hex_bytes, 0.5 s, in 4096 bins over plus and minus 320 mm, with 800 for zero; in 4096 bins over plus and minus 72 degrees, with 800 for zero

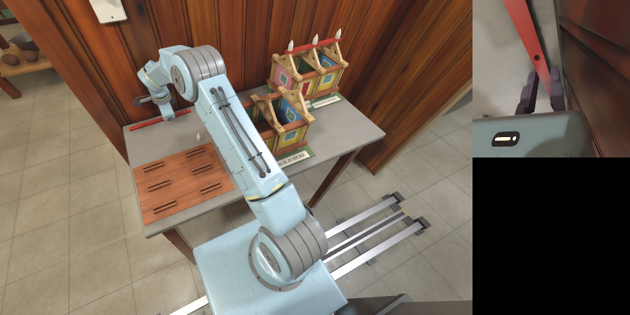R -287 601 652, -7 99 15, -43 -17 89, 21. Base. Camera 611, 0 81 58, 100 0 0

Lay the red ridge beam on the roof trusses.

7FD7F2801800800800FFF800800800
